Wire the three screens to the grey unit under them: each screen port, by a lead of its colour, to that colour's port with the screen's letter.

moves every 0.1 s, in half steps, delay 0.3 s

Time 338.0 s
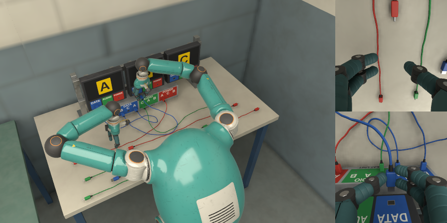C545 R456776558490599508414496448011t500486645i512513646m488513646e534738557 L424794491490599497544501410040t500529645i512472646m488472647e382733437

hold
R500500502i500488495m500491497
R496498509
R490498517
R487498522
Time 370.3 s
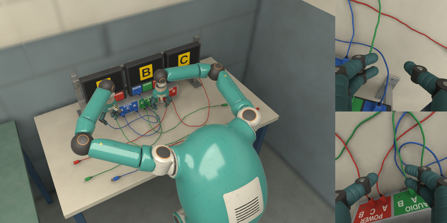C545 R485788550497599512401499489041t500471645i512529646m488529646e558737562 L418775511490599507440500420039t500529645i512472647m488473646e408731437

R592520482498546499500e567494515 L462536412500454500500
R593522486500546498500 L460536413500454498500
R591524486500548500500 L462536412500454498500
R591524486498548500500 L462536412500454500500
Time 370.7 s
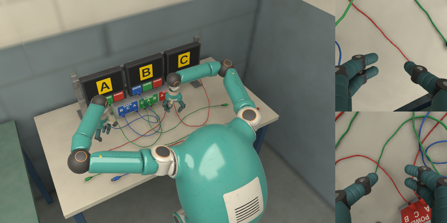C545 R504788543501599512403498524040t500471645i512529646m488529646e570734565 L410783491489599504472501404040t500529645i512472647m488473646e410732417

R592524488498546500500 L462536412500454500500
R590524489500546498500 L463538414500454500500e537500440
R582530489500546498500 L464542420500454500500e533502451
R569534489498546500500 L469542431500456500500e528498462
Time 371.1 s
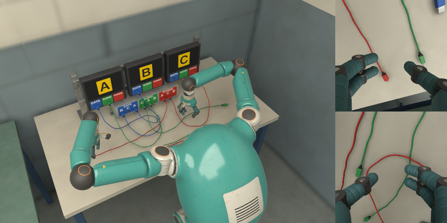C545 R525793539504599511418498557040t500471645i512529646m488529646e586735568 L401791471489599501508502400040t500529645i512472647m488473646e417731399

R552534494498536500500 L478540450500464500500e518496479
R534532496500524500500 L486536468500476500500
R518522498500512498500 L492522483500488500500
hold
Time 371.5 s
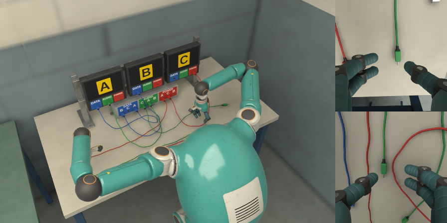C545 R542800537507599508441498581040t500471645i512529646m488529646e603736567 L394800455490599497541502409040t500529645i512472647m488473646e424731387

R500500500500500500500
hold
hold
hold
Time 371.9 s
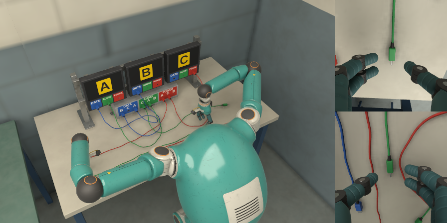C545 R545804536508599507448498585040t500471645i512529646m488529646e607738566 L393804451490599497548502412040t500529645i512472647m488473646e426730386

R500518500t500505500i500495500m500495500 L502516501500498500500t500495500i500505500m500504500
R500536500 L505534503
R500540500i500495500 L505538503498498500500i500505500m500504500
R500534500t500504500i500495500m500495500e497512503 L502532501498498500500t500496500i500505500m500504500
R502526500t500504500i500495500 L502524500500498500500t500496500i500505500m500504500
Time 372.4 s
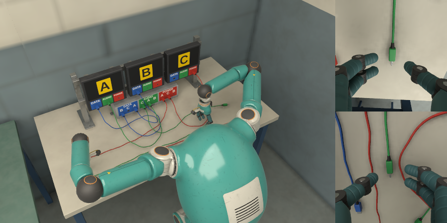C545 R545805536508599507448498585039t500472645i512528646m488528646e607739567 L393805452490599497549502413038t500528645i512473647m488473646e425730386

R500518500t500504500i500495500m500496500 L500516500t500496500i500505500m500504500
R500510500t500504500i500495500m500496500 L500508500t500496500i500505500m500504500
Rt500504500m500496500 Lt500496500i500505500m500504500
Rt500504500i500501500m500496500 Lt500496500i500505500m500504500
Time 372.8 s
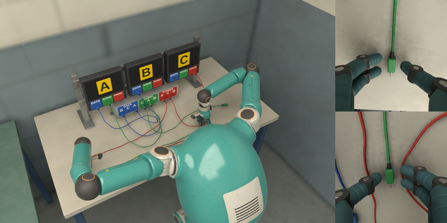C545 R545812536508599507448498585027t500478645i512521646m488522646e606743568 L394812452490599495550501413027t500522645i512479647m488478646e424730388

Rt500504500m500496500 Lt500496500i500505500m500504500
Rt500504500m500495500 Lt500496500i500505500m500504500
Rt500504500i500502501 Lt500496500i500505500m500504500
Rt500504500i500502501m500495500 Lt500496500i500505500m500504500
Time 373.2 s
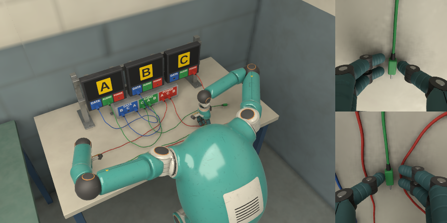C545 R545813537507599508448497585019t500482645i512519646m488518646e606743568 L394813452490599496550502413018t500517645i512483647m488483646e424730388

Rt500499500m500499500 Lt500501500i500503500m500504500
Rt500505498i500497500m500495498 Lt500495498i500504498m500503499
Rt500512495i500492499m500490496 Lt500489495i500508496m500507497
R500502498t500519491i500487496m500485494 Lt500484493i500511495m500509496
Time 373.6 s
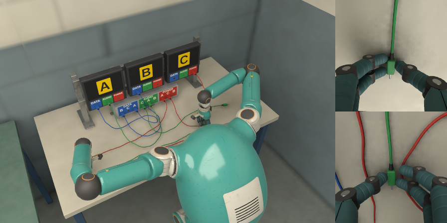C545 R545813537508599508448497585014t500486645i512520645m488514647e606743568 L394813452490599496550502413011t500514646i512487647m488486647e424730388

Rt500519490i500485495m500484493 Lm500510496
Rt500517491i500487496 Li500511496
R501500498
hold
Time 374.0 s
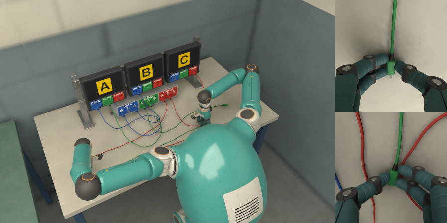C545 R545813537508599508448497585008t500490644i512518645m488513646e606743568 L394813452490599496550501413008t500513645i512488646m488488646e424730388

hold
R500498500500498500500 L500498500500502500500
R494482499500488500500 L505478503500510500500t500482491i500515494m500514494
R485462499500476498500t500514493i500489497m500485494 L513454509500520500500t500481491i500516494
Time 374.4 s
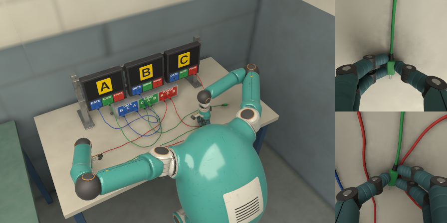C545 R545813536508599507448498585007t500491644i512517645m488513646e605743568 L394813452490599496550501413008t500512645i512488646m488488646e424730388

R481448498500464498500t500511495i500492498m500488496 L524436521500532500500t500486494i500512496m500510496
R473444500500456500500 L533432535500540500500t500487494i500511496
R459452510500454500500 L544442553498542500500e481510517
R445464519500454500500m500488495 L553456567498544500500t500485493i500513494m500512495
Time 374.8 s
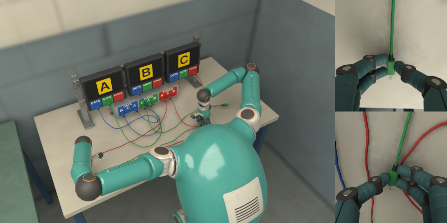C545 R544809536508599508440498580007t500491644i512517645m488513646e604741568 L395808453490599497543501410007t500512645i512488646m488488646e425730387

R435480530500454500500 L558468577500544500500t500486494i500512495m500511496
R432492535502452500500 L560476578500542500500t500487494m500510496
R432496535502452500500 L560476578500544500500
R434498534500454500500e457504502 L560476578500544498500
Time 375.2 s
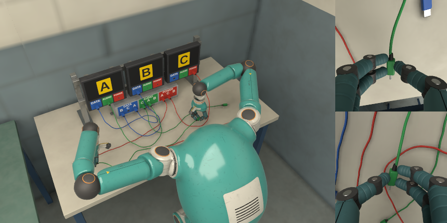C545 R535799538505599510417498555008t500490644i512517646m488513647e598737568 L405795464489599500512501401008t500512645i512488647m488488646e422731390

R435498536500454500500e459502500 L560478578500542498500
R433498537500452500500 L558478579500542500500
R433500537500452502500 L558476579500544500500
R433500537502452501500 L560476580500544500500
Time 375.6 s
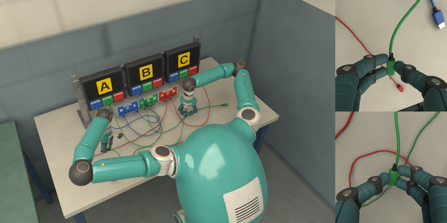C545 R520797546502599512403499522008t500490644i512517646m488513647e588738568 L418790481489599503479500402008t500512645i512488646m488488646e413732406

R435502538502452500500 L560478578500544500500e492496596
R435506538500452500500 L558476579500544500500e500492595
R436514540500452502500 L558476579500544500500e509490599
R440520541502452501500t500513494m500487495 L560478578500542500500
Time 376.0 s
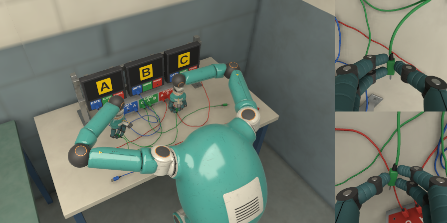C545 R505797554498599512401499486008t500490644i512517646m488513647e578740568 L432784499490599506448500415008t500512645i512488646m488488646e408732427

R448522539502452500500t500515493i500490496m500486494 L557478575502542500500
R455526536500456500500t500517491i500488495m500484493 L549480568502540500500
R460528532500470502500m500483493 L540484554500526500500
R469526526502486501500t500515493i500490497m500485494 L530486540500512500500
